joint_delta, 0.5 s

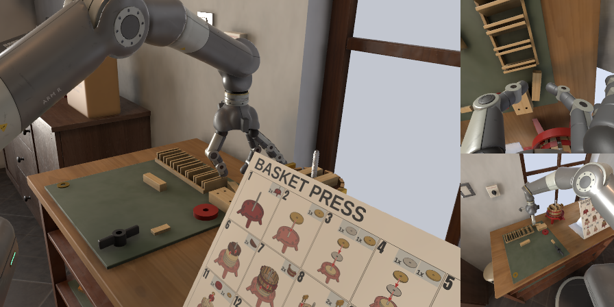R joints -32 52 12 60 -33 80 13, 622 433 878, 1 1 -100, 99 11 1, 35, tips 0 -30 176, 30 124 157, 0 28 178, -30 124 157. Torso joints 671. Base. Camera 345 -508 1316, 25 89 -38, 97 -26 3

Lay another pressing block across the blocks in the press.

R500530498505510464518501t500500500i500500500m500500500r500500500 B500500500
